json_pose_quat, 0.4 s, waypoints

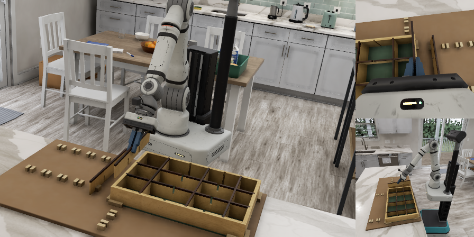R 534 114 153, 62 12 -78, 19 -98 0, 5. Base. Camera 1666 880 835, -82 -44 -38, -50 86 11
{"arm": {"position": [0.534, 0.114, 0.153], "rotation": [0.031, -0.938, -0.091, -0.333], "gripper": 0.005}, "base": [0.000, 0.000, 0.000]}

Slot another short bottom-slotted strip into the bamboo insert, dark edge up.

{"arm": {"position": [0.502, 0.276, 0.147], "rotation": [0.036, -0.926, -0.093, -0.363], "gripper": 0.000}}
